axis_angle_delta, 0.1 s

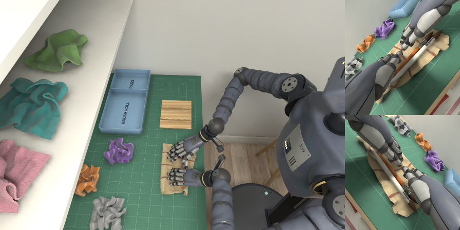R 454 -156 773, 9 3 -100, 94 34 9, 30, tips 55 104 75, 27 143 97, 4 154 101, -18 145 97, -39 121 88. L 450 -21 772, 8 -3 -100, -94 34 -8, 30, tips 55 -104 74, 27 -144 97, 5 -154 101, -18 -145 97, -40 -123 85. Base. Camera 513 447 1840, 3 -63 -78, -100 -4 0

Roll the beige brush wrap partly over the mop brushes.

right position: 0.1 -0.1 -0.2; rotation: -0.04 1.00 0.00 1.5; gripper: 2.7; thumb: 0.0 0.0 0.0; index: 0.0 0.0 0.0; middle: -0.1 -0.5 0.5; ring: 0.0 0.0 0.0; little: -0.1 0.2 -0.3
left position: 0.1 0.0 -0.1; rotation: -0.04 1.00 0.00 1.0; gripper: 2.8; thumb: 0.0 0.0 0.0; index: 0.0 0.1 0.1; middle: 0.0 0.3 0.3; ring: 0.0 0.0 0.1; little: 0.0 0.0 0.0
base: 0.0 0.0 0.0
